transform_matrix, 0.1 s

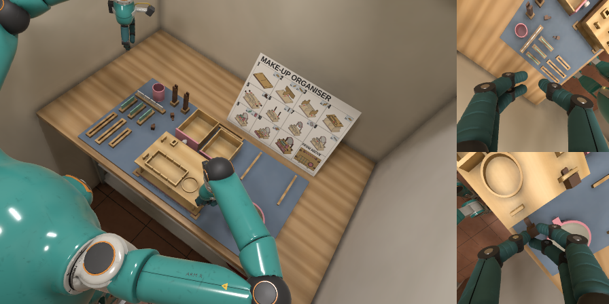R 396 -289 128, 11 2 -99, 86 -50 9, 0, tips 0 -11 145, 12 13 147, -12 1 143. L 580 201 325, 0 1 -100, -78 -63 0, 16, tips 0 17 145, 12 -16 146, -12 -16 146. Base. Camera 21 -417 1020, 52 17 -84, 55 -81 17
right matrix: 0.499 0.859 0.113 0.396 0.864 -0.503 0.016 -0.289 0.071 0.090 -0.993 0.128; gripper: 0.000; thumb: 0.000 -0.011 0.145; index: 0.012 0.013 0.147; middle: -0.012 0.001 0.143
left matrix: 0.631 -0.776 -0.001 0.580 -0.776 -0.631 0.007 0.201 -0.006 -0.004 -1.000 0.325; gripper: 0.016; thumb: 0.000 0.017 0.145; index: 0.012 -0.016 0.146; middle: -0.012 -0.016 0.146
base: 0.000 0.000 0.000

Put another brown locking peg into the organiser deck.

right matrix: 0.481 0.869 0.115 0.393 0.874 -0.486 0.019 -0.285 0.073 0.091 -0.993 0.123; thumb: 0.000 -0.002 0.141; index: 0.012 -0.001 0.141; middle: -0.012 0.000 0.143
left thumb: 0.000 0.016 0.145; index: 0.012 -0.015 0.146
